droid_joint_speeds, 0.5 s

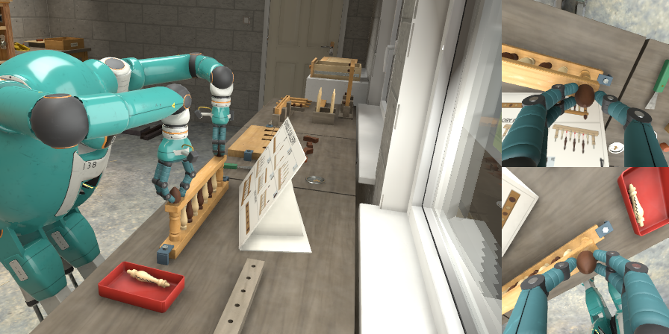R joints 104 62 -72 116 95 -89 -162, 435 -129 157, 0 0 -100, -51 -86 0, 23, tips 0 -20 146, 12 19 147, -12 20 147. L joints 90 80 -61 119 -85 90 162, 436 250 157, 0 0 -100, -20 98 0, 24, tips 0 22 146, 12 -19 147, -12 -20 147. Torso joints 422. Base. Camera 807 -1041 594, -19 92 -35, 97 22 6

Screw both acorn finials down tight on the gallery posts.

[0.02, 0.02, -0.02, 0.01, 0.01, 0.02, 1.05, 0.96, 0.000, 0.027, -0.011, 0.000, -0.019, -0.008, 0.000, -0.021, -0.009, -0.02, -0.01, 0.05, 0.00, -0.01, 0.03, -1.06, 0.97, 0.000, -0.054, -0.024, 0.000, 0.038, -0.016, 0.000, 0.040, -0.015, -0.002, 0.000, 0.000, 0.000]
